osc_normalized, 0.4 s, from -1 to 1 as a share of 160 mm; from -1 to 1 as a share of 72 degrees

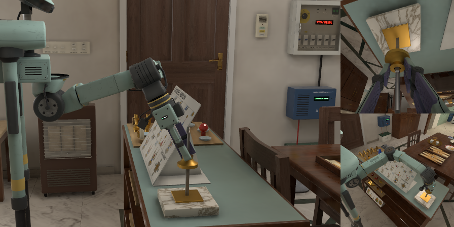R 575 -510 162, 44 -17 -88, 36 93 0, 28. Base. Camera 204 -1595 515, 28 94 -21, 96 -28 2

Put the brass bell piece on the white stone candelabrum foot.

[0.003, 0.002, -0.324, 0.000, 0.000, 0.000, 0.63, 0.000, 0.000, 0.000]
